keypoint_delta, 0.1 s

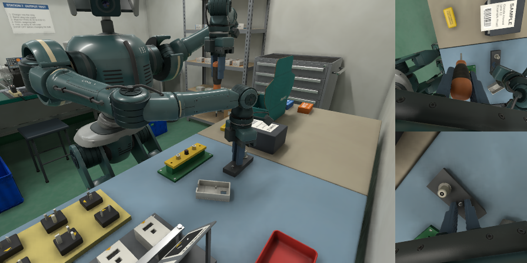R 124 382 583, -1 100 0, 34 0 -94, 15. L 68 147 766, 0 100 -1, 49 0 -87, 29. Base. Camera 413, 0 43 90, 100 1 0

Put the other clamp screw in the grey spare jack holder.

R500500500498501504501501496 L500500500486500525514499475 B500500500
